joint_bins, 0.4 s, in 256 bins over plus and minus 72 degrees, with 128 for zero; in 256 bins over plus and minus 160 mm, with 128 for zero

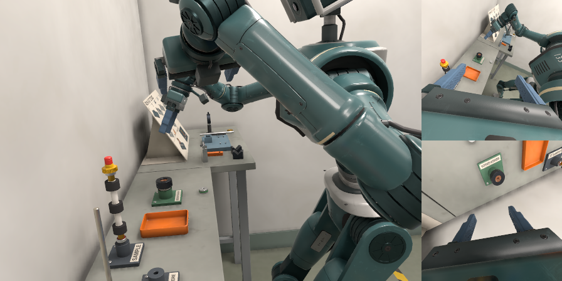R joints 68 33 -52 110 -117 96 62, 506 -96 209, 41 24 -88, -7 97 23, 72. L joints -1 77 44 112 -41 89 -31, 327 314 391, 25 -84 -48, -94 -34 9, 110. Torso joints 412. Base. Camera 235 903 441, 12 -96 -26, -99 -11 -8

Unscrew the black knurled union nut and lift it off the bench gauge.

130 113 121 110 125 138 149 166 128 128 128 128 128 128 128 255 128 128 128 128
